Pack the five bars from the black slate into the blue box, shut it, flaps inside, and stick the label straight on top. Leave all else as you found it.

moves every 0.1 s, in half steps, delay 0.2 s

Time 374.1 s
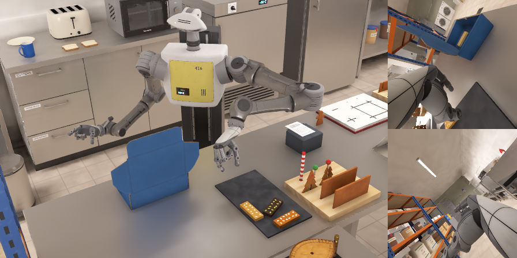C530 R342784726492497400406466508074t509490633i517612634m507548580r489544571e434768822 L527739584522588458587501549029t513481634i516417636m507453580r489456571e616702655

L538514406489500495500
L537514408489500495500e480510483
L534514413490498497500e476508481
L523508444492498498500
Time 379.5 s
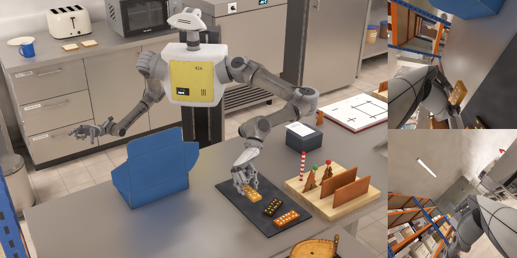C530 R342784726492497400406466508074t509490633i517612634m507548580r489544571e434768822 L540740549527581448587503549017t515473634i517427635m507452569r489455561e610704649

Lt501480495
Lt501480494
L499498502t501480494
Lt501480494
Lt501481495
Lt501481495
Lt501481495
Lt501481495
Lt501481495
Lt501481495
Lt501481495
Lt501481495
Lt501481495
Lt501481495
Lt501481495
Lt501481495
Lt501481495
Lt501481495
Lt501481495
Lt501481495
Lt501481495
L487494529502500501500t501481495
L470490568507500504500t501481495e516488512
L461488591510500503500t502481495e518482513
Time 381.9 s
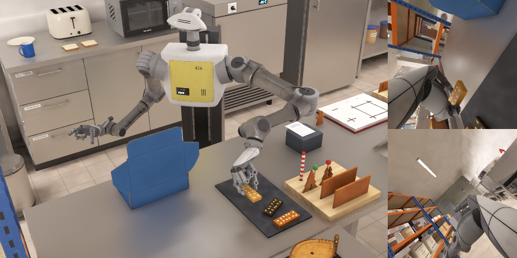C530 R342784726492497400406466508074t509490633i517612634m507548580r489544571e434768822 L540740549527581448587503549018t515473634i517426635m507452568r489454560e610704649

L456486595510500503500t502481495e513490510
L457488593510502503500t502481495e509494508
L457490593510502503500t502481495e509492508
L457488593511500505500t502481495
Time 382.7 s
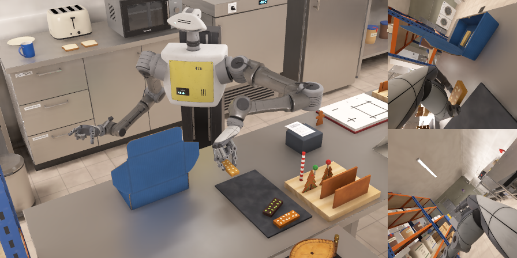C530 R342784726492497400406466508074t509490633i517612634m507548580r489544571e434768822 L523736587521588458587502549018t515473634i517426635m507452568r489454560e615700653

L450488578512500503500t502481495
L445490560511500502500t502481495
L438492544508502502500t502481495
L432496527502502501500t502481495
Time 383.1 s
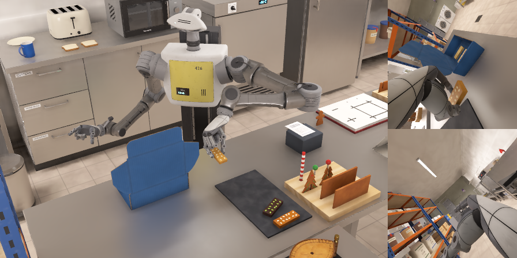C530 R342784726492497400406466508074t509490633i517612634m507548580r489544571e434768822 L513734605519591464587501548018t515473634i517426635m507452568r489454560e612700650

L427496512497500498500t502481495
L420498493492500498500t502481495e415510451
L414500476490502497500t502481495e409506454
L410500467490502497500t502481495
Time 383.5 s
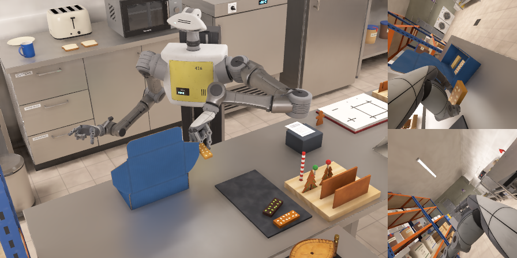C530 R342784726492497400406466508074t509490633i517612634m507548580r489544571e434768822 L498733611519592466588500548018t515473634i517426635m507452568r489454560e598703641

L410500459490500497500t502481495
L409500457488502497500t502481495
L409500457488502497500t502481495
L409502457488502497500t502481495
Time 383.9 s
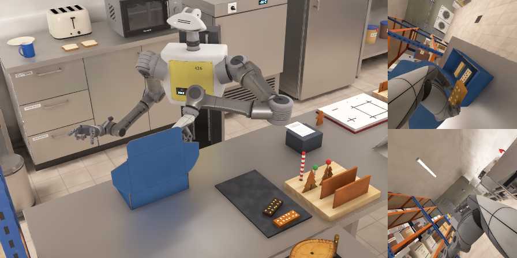C530 R342784726492497400406466508074t509490633i517612634m507548580r489544571e434768822 L479734604522589460588500548018t515473634i517426635m507452568r489454560e577705632

L410502455489502498500t502481495
L412502456489502498500t502481495
L414504457487502499500t502481495e415496497
L429522464488502500500t502481495
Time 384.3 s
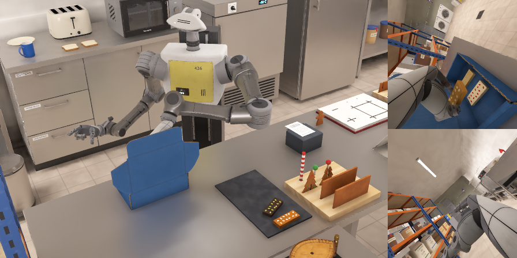C530 R342784726492497400406466508074t509490633i517612634m507548580r489544571e434768822 L458734594524585453588501547018t515473634i517426635m507452568r489454560e556705628

L447544468493502500500t502481495
L469568474t502481495
L485584482497500501500t502481495
L495576490t502481495
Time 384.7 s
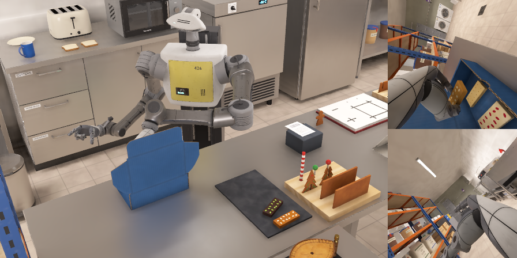C530 R342784726492497400406466508074t509490633i517612634m507548580r489544571e434768822 L442740585526582448589502546018t515473634i517426635m507452568r489454560e539706628

L500556496t502483496i502518495
L504530500t501492498i501508498
Lt500501500i500499500
L504500500
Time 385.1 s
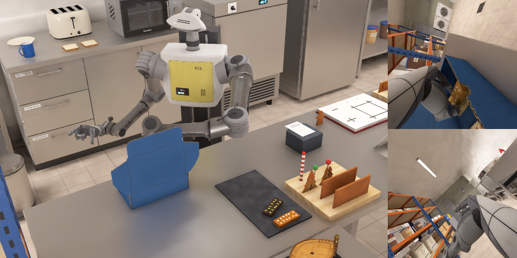C530 R342784726492497400406466508074t509490633i517612634m507548580r489544571e434768822 L439755582526581448588502547018t515473634i517426635m507452568r489454560e536716630

L504498500499500502500
Lt500501500i500499500
L502498501t500501500i500498500
Lt499504500i500495500m500501502r500501502
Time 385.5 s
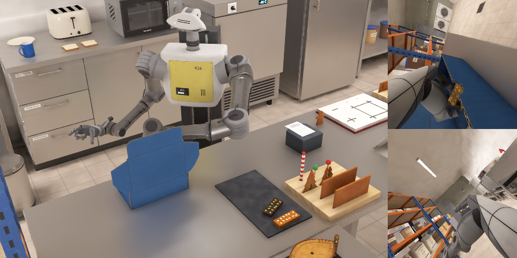C530 R342784726492497400406466508074t509490633i517612634m507548580r489544571e434768822 L439757582525581447589503546021t514475634i517424636m507452568r489454560e537717630

Li500496500m500501506r500502505
Lm500502508r500503507
Lm500501508r500502507
Lm499500506r500501506
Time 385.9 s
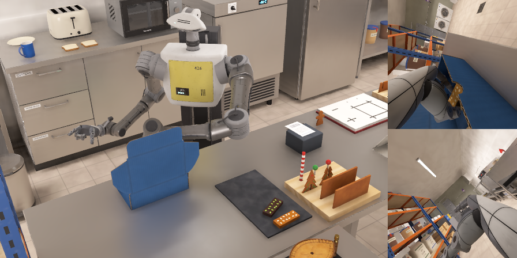C530 R342784726492497400406466508074t509490633i517612634m507548580r489544571e434768822 L439757582525581447589503546025t514478634i517420636m507452570r489455562e537717630

Lm499499504
hold
Lr500500501
Lm500500501
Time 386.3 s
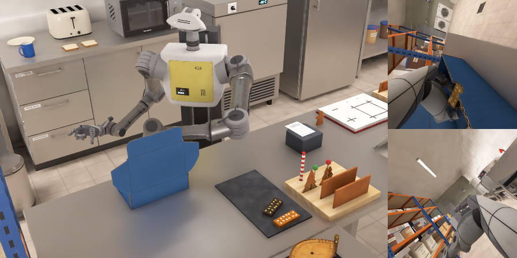C530 R342784726492497400406466508074t509490633i517612634m507548580r489544571e434768822 L439757582525581447589503546026t514479634i517419636m507453579r489457570e537717630

hold
L503498502
L504498500
L504498500
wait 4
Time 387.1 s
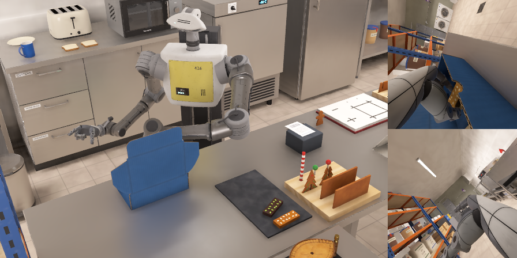C530 R342784726492497400406466508074t509490633i517612634m507548580r489544571e434768822 L440757582525581447589503546027t514479634i517419636m506453580r489457571e537718630

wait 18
L503452502t500501500i500499500e498466492
L505408503t500502500i500498500e503442488
L514400516e512440488
L530414528500498500500
L555444536501490498500
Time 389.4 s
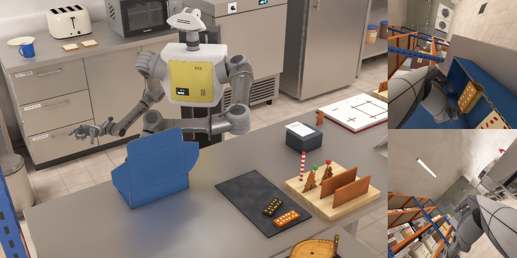C530 R342784726492497400406466508074t509490633i517612634m507548580r489544571e434768822 L440745583525581447589503546028t514480634i517418636m506453580r489457571e538711629

L577472542503482499500
L589490547503476499500
L593496547501476498500
L595496548502476497500e555500503
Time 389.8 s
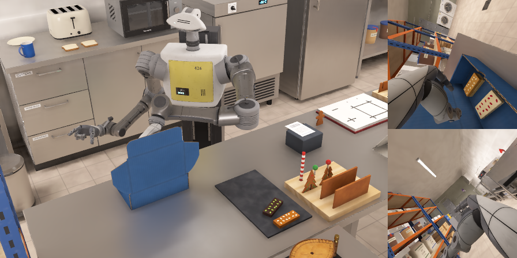C530 R342784726492497400406466508074t509490633i517612634m507548580r489544571e434768822 L454734591529581450584503554029t513481634i517417636m506453580r489457571e546705627

L595498548504476498500e553498504
L595498548504476498500
L595498548502476497500e557486507
L594496546502476497500e561450507
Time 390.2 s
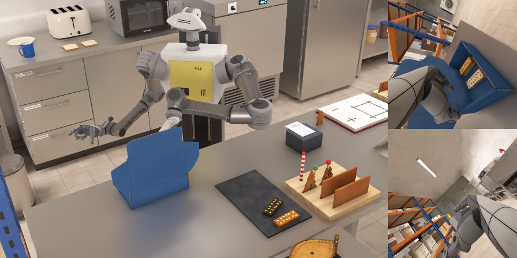C530 R342784726492497400406466508074t509490633i517612634m507548580r489544571e434768822 L474734601537582456574503567029t513481634i517417636m506453580r489457571e559706628

L592496542504476498500e560424509
L592498530504476498500e563412515
L591500516504476498500e562428521
L587498499503474499500e564464522
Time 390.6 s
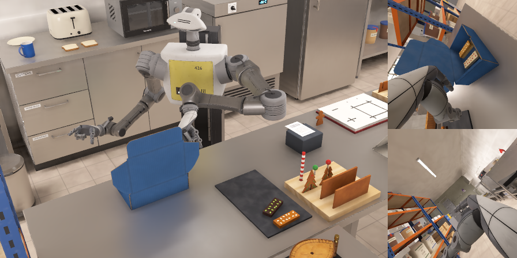C530 R342784726492497400406466508074t509490633i517612634m507548580r489544571e434768822 L495733611544582463562502579029t513481634i517417636m506453580r489457571e573697630

L585500484503474502500e559490526
L582502466503474502500e561494527
L579502452502474504500e555494529
L573502437502474504500
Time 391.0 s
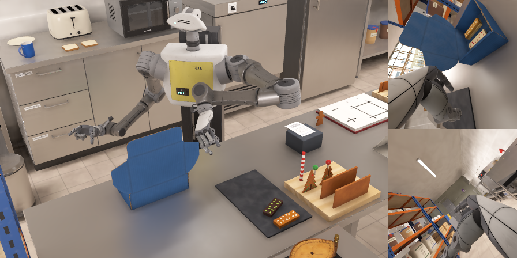C530 R342784726492497400406466508074t509490633i517612634m507548580r489544571e434768822 L514733609549583474546501589029t513481634i517417636m506453580r489457571e588688635

L572502427501474503500
L571504426500476504500
L568504427500476504500
L560504431500474504500
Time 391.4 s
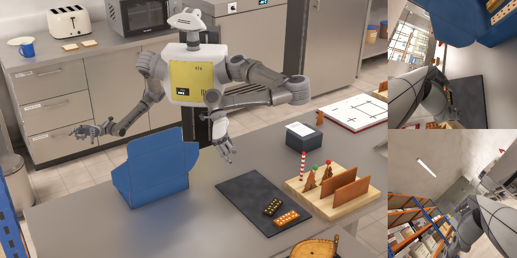C530 R342784726492497400406466508074t509490633i517612634m507548580r489544571e434768822 L530734595551585485527500596029t513481634i517417636m506453580r489457571e598687641

L550504437500474504500e502498501
L544506440499472502500
L539506444497468501500
L534508448496466500500
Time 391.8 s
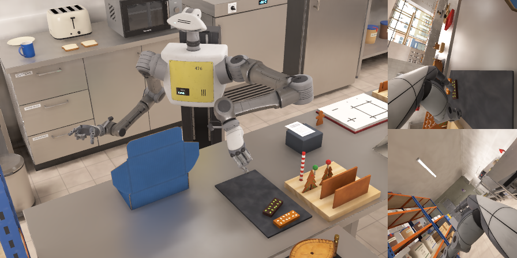C530 R342784726492497400406466508074t509490633i517612634m507548580r489544571e434768822 L543736580550587497507499600029t513481634i517417636m506453580r489457571e602687643

L530508450496466500500
L525510455497464501500
L522508457497464498500
L519508458497464498500
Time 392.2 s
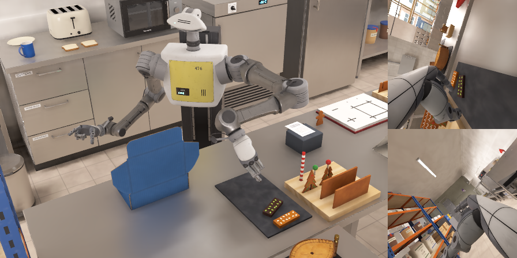C530 R342784726492497400406466508074t509490633i517612634m507548580r489544571e434768822 L550738569549587509481500598029t513481634i517417636m506453580r489457571e596690640

L519510458497464498500
L519510460497464498500
L517510461496464500500e444506477
L517510461496466500500e439508477
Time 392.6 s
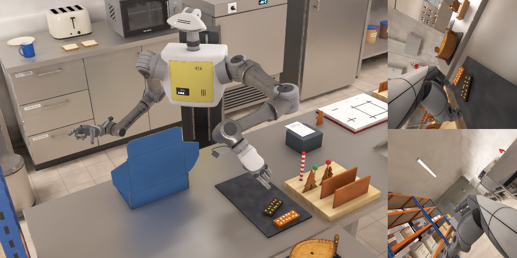C530 R342784726492497400406466508074t509490633i517612634m507548580r489544571e434768822 L555740560544587522454501589029t513481634i517417636m506453580r489457571e586693634

L518508459497466498500
L518510459498464499500
L516510463498466499500
L509506477497478498500
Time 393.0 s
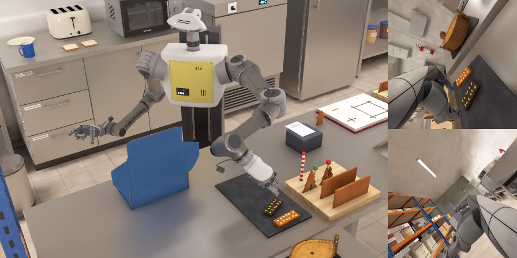C530 R342784726492497400406466508074t509490633i517612634m507548580r489544571e434768822 L559743551536587533431502572029t513481634i517417636m506453580r489457571e573695630

L502500492
L501498498497498498500
L502498501
hold
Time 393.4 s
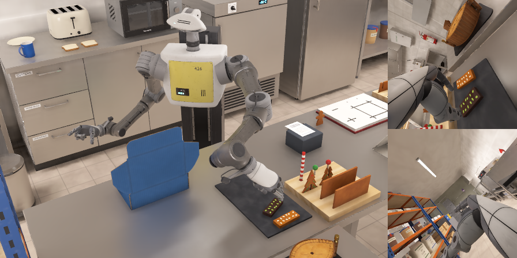C530 R342784726492497400406466508074t509490633i517612634m507548580r489544571e434768822 L561744546532587537422502562029t513481634i517417636m506453580r489457571e558698627

hold
hold
hold
hold
hold
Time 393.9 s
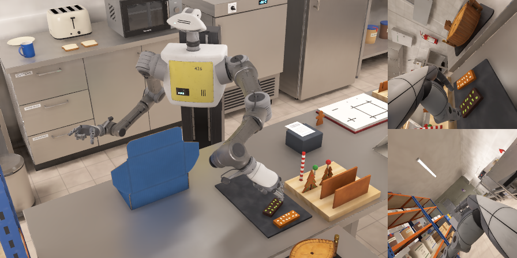C530 R342784726492497400406466508074t509490633i517612634m507548580r489544571e434768822 L561744546532588536421503562029t513481634i517417636m506453580r489457571e558698627

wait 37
L500498504500516500500
L499498506499532497500
L503500511498538499500
L502500508498538499500
L500498507498536499500e557488514
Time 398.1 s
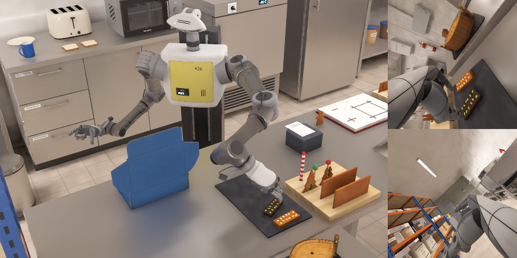C530 R342784726492497400406466508074t509490633i517612634m507548580r489544571e434768822 L560744546539587530432505573029t513481634i517417636m506453580r489457571e565697628

L500498507500536500500
L502498508500536500500
L502498508500536500500
L502498508500536500500
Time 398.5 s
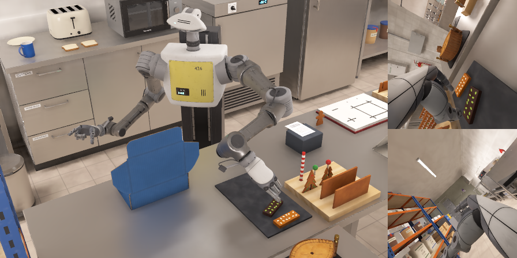C530 R342784726492497400406466508074t509490633i517612634m507548580r489544571e434768822 L561744547547587518456506589029t513481634i517417636m506453580r489457571e579695632

L502500508498536499500
L503500507497536501500
L503498507499536502500e544490524
L502498508500536500500
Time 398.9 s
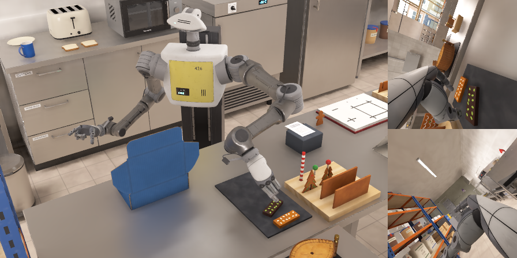C530 R342784726492497400406466508074t509490633i517612634m507548580r489544571e434768822 L561744548551586503482507598029t513481634i517417636m506453580r489457571e591694636

L502498508498538499500
L505498508498538499500
L505498508500536500500
L505498508500536500500
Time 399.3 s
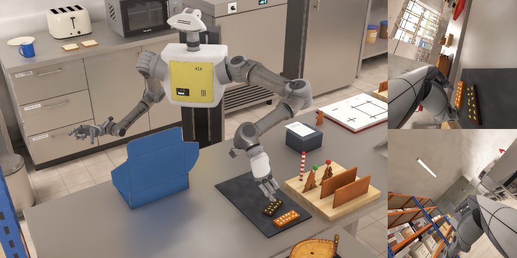C530 R342784726492497400406466508074t509490633i517612634m507548580r489544571e434768822 L562744549551585488511508599029t513481634i517417636m506453580r489457571e601692642

L504498505497536501500e538486530
L503498507497536501500
L505498508498536499500
L506498506500538500500
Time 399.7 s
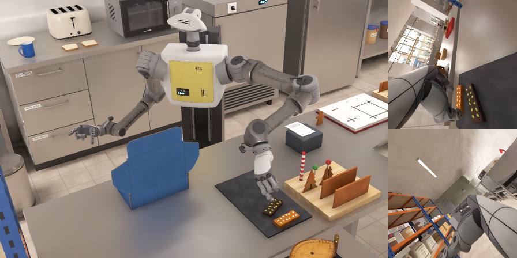C530 R342784726492497400406466508074t509490633i517612634m507548580r489544571e434768822 L562744549546585473538508592029t513481634i517417636m506453580r489457571e609690648

L506498506500538500500
L505498508498536499500
L505500508498536499500
L506500506500536500500
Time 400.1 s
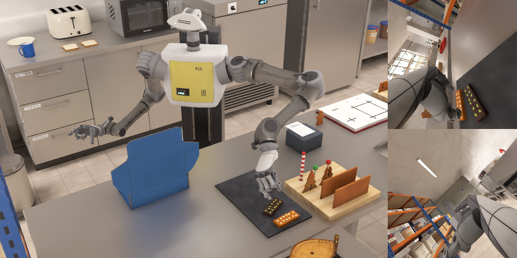C530 R342784726492497400406466508074t509490633i517612634m507548580r489544571e434768822 L562744550538584461562508578029t513481634i517417636m506453580r489457571e616688654

L507498504500536500500
L504496505500538500500
L504498505498538499500
L504498505498536499500
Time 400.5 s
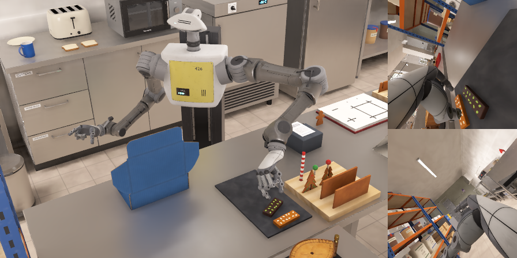C530 R342784726492497400406466508074t509490633i517612634m507548580r489544571e434768822 L563745551526583452582508557029t513481634i517417636m506453580r489457571e619685659

L507498504500534500500
L507496504500534500500
L504496505499534497500
L500498507499536497500
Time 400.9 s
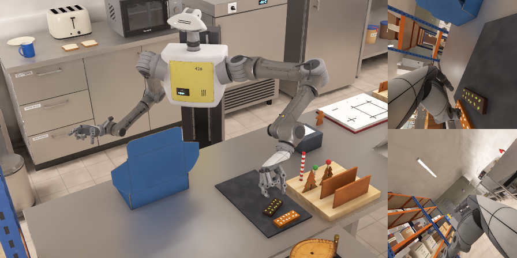C530 R342784726492497400406466508074t509490633i517612634m507548580r489544571e434768822 L564745551512583445594508533029t513481634i517417636m506453580r489457571e619678660

L502500508501536498500
L503500507501538498500
L503498507501538498500
L502498504501538498500
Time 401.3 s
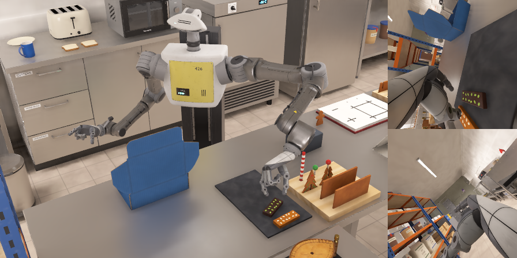C530 R342784726492497400406466508074t509490633i517612634m507548580r489544571e434768822 L564744551499581442600507507029t513481634i517417636m506453580r489457571e619681659

L504498505501538498500
L504502505501538498500
L505502503501538498500
L505500503499538497500
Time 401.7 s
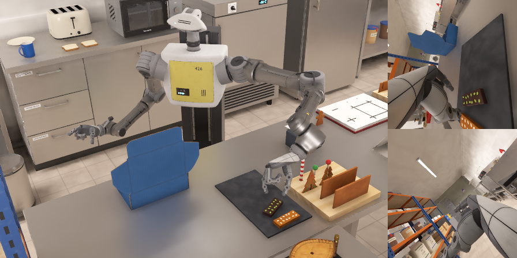C530 R342784726492497400406466508074t509490633i517612634m507548580r489544571e434768822 L565744552483581444597505478029t513481634i517417636m506453580r489457571e617688655

L504500505500536496500e457510460
L504500505502536497500
L503500502502536497500
L502504504502526497500
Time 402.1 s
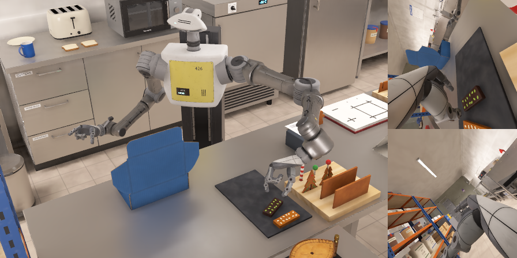C530 R342784726492497400406466508074t509490633i517612634m507548580r489544571e434768822 L565744552469581450588504452029t513481634i517417636m506453580r489457571e609693648

L500502504502514497500
hold
hold
hold
